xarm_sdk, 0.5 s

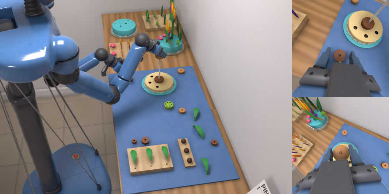R 641 21 1055, 61 30 -74, 43 -90 -1, 52. L 489 134 888, 67 -5 -74, -7 -100 0, 62. Base. Camera -83 -1389 2193, 30 67 -68, 91 -41 0
right.set_servo_cartesian([640.5, 21.4, 1055.2, -179.5, -42.6, 25.2])
right.set_gripper_position(471)
left.set_servo_cartesian([488.9, 134.4, 887.8, 179.7, -41.9, -3.9])
left.set_gripper_position(561)
base.move(0.0, 0.0, 0.0)

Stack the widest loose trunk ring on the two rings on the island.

right.set_servo_cartesian([642.5, 22.1, 1036.3, -179.9, -42.2, 25.5])
right.set_gripper_position(443)
left.set_servo_cartesian([493.0, 131.5, 854.3, 179.7, -41.9, -4.4])
left.set_gripper_position(524)
base.move(0.1, 0.0, 0.0)
